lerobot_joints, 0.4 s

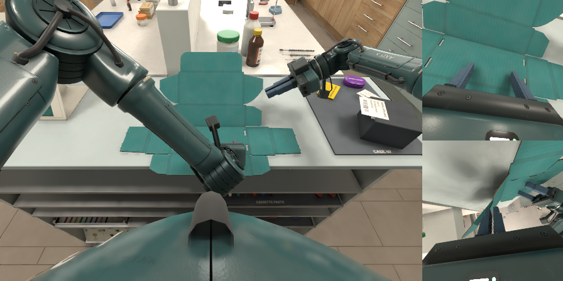R joints 86 34 -104 46 -20 76 -99, 593 -177 994, -5 85 -52, -100 -6 0, 6. L joints 101 -5 -131 110 -143 80 -43, 454 -22 918, 81 0 -59, 0 -100 0, 80. Torso joints 424. Base. Head 0 50. Camera 104 0 1348, 65 0 -76, 0 -100 0
{"right_j1.pos": 85.6, "right_j2.pos": 34.4, "right_j3.pos": -104.4, "right_j4.pos": 45.8, "right_j5.pos": -20.3, "right_j6.pos": 76.3, "right_j7.pos": -98.8, "right_grip.pos": 5, "left_j1.pos": 101.0, "left_j2.pos": -5.2, "left_j3.pos": -131.1, "left_j4.pos": 110.4, "left_j5.pos": -143.1, "left_j6.pos": 80.2, "left_j7.pos": -43.0, "left_grip.pos": 73, "t1.pos": 424.2, "forward.pos": 0.0, "left.pos": 0.0, "turn_left.pos": 0.0, "pan.pos": 0.0, "tilt.pos": 49.9}

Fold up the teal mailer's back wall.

{"right_j1.pos": 81.6, "right_j2.pos": 29.3, "right_j3.pos": -102.8, "right_j4.pos": 32.1, "right_j5.pos": -18.7, "right_j6.pos": 82.7, "right_j7.pos": -102.8, "right_grip.pos": 3, "left_j1.pos": 99.8, "left_j2.pos": -4.8, "left_j3.pos": -131.7, "left_j4.pos": 109.3, "left_j5.pos": -142.5, "left_j6.pos": 77.7, "left_j7.pos": -43.6, "left_grip.pos": 73, "t1.pos": 423.1, "forward.pos": 0.2, "left.pos": -0.1, "turn_left.pos": 0.0, "pan.pos": 0.0, "tilt.pos": 49.9}
